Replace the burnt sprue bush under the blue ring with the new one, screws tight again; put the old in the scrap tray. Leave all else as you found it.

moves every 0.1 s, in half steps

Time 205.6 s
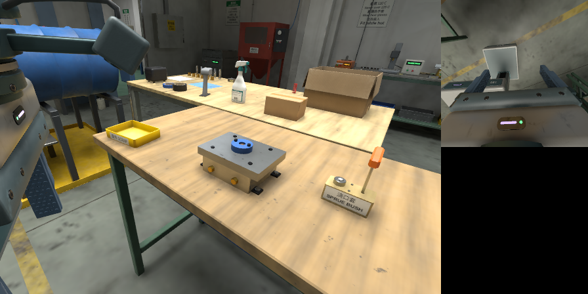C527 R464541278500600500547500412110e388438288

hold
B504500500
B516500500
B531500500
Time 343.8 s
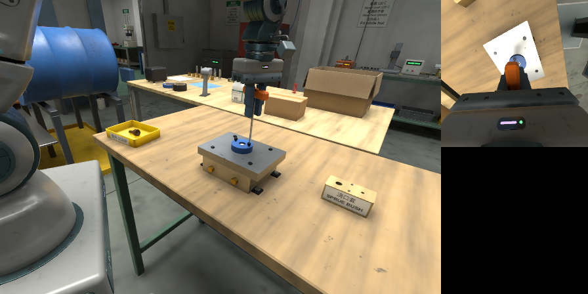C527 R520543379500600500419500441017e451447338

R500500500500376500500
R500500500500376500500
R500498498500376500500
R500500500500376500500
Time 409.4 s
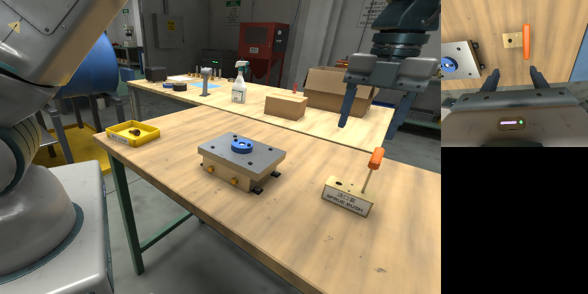C527 R566537344500600500576500436066e480462335

hold
hold
hold
hold
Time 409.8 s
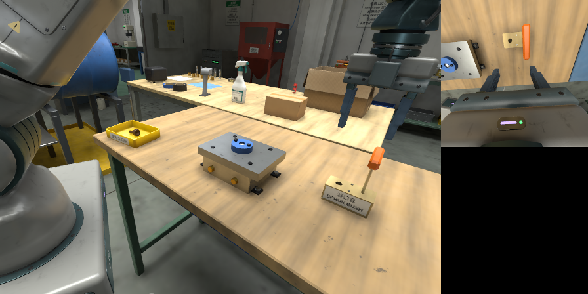C527 R566537344500600500576500436066e480462335

done
